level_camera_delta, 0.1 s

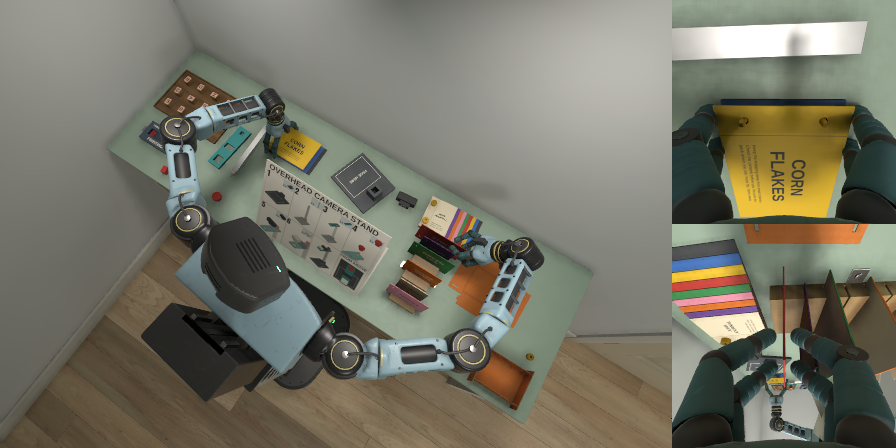R 355 1135 277, -50 82 28, -54 -4 -84, 12, tips 19 -15 130, 19 14 131, -19 14 131, -19 -14 131. L -223 1234 712, -1 100 0, 55 1 83, 112, tips 19 68 130, 19 -68 129, -19 -68 129, -19 68 129. Base. Camera 2009, -2 95 30, 100 2 0

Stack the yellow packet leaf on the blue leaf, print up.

R500500500500500500501t500500500i500500500m500500500r500500500 L499503500500500500493t500495502i500507502m500506502r500493502 B500500500
